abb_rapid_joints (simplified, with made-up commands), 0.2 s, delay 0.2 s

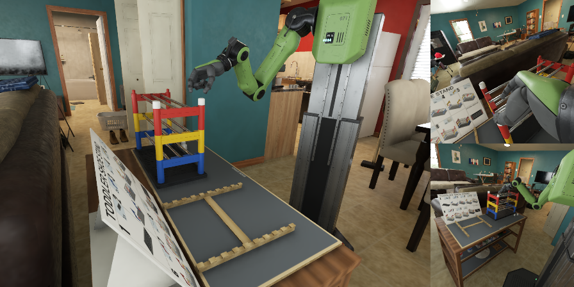R joints 13 24 120 -84 88, 572 -301 347, 63 27 -73, 39 -92 -1, 22, tips 15 21 124, 16 73 126, 6 43 74, -10 40 66. Torso joints 829. Base. Camera 1158 263 441, -73 -60 -34, -64 77 3
MoveAbsJ [13.2,24.4,119.9,-84.3,88.0], v10, fine, tool0;
g_MoveTo 22.4;
Set_thumb [14.6,20.7,124.3];
Set_index [15.6,73.1,125.8];
Set_middle [6.5,43.1,73.6];
Set_ring [-9.9,40.5,66.2];
Set_torso [829.1];
Set_base [0.0,0.0,0.0];

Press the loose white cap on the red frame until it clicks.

MoveAbsJ [23.2,21.3,114.1,-98.1,69.6], v300, fine, tool0;
g_MoveTo 21.8;
Set_thumb [14.5,20.8,124.3];
Set_ring [-9.9,40.4,65.7];
